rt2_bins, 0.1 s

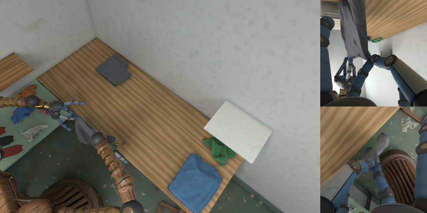R 563 -170 1115, 17 0 -98, -98 -1 -17, 0, tips 0 -9 181, 129 0 171, 1 7 182, -115 0 177. L 563 189 1118, 47 -71 -53, 48 71 -52, 0, tips 0 3 178, 116 0 177, -2 -15 176, -116 0 177. Base. Camera 364 -648 2520, 41 28 -87, 64 -76 6

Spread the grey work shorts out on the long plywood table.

0 128 128 128 128 128 128 255 128 128 128 128 128 128 128 128 128 128 128 128 128 128 128 128 128 128 255 128 128 128 128 128 128 128 128 128 128 128 128 128 128 128
